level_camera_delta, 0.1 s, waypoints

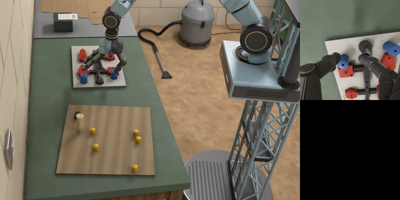R -104 1076 1628, -1 100 0, -100 -1 0, 40, tips 0 -33 176, 30 125 157, 0 30 178, -30 125 157. Base. Camera 2031, 5 61 79, 100 -9 0

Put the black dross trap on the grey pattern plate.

R474495438500501499501t500500500i500500500m500499500r500500500
